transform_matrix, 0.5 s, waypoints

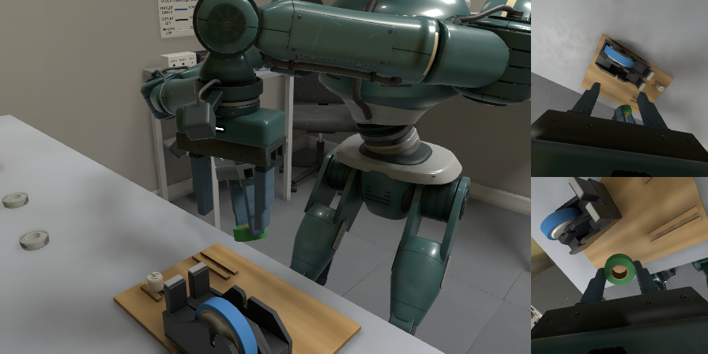R 459 -17 127, 19 34 -92, -44 -81 -39, 49. L 570 52 223, 0 0 -100, 18 -98 0, 66. Base. Camera 902 349 466, -73 -55 -41, -60 80 0
right matrix: 0.877 -0.442 0.189 0.459 -0.480 -0.807 0.343 -0.017 0.001 -0.391 -0.920 0.127; gripper: 0.049
left matrix: 0.984 0.179 -0.003 0.570 0.179 -0.984 -0.004 0.052 -0.003 0.003 -1.000 0.223; gripper: 0.066
base: 0.000 0.000 0.000

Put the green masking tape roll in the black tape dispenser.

right matrix: 0.874 -0.222 0.433 0.498 -0.486 -0.388 0.783 0.027 -0.006 -0.895 -0.447 0.161; gripper: 0.039
left matrix: 0.739 0.673 -0.003 0.538 0.673 -0.739 -0.009 0.054 -0.009 0.005 -1.000 0.223
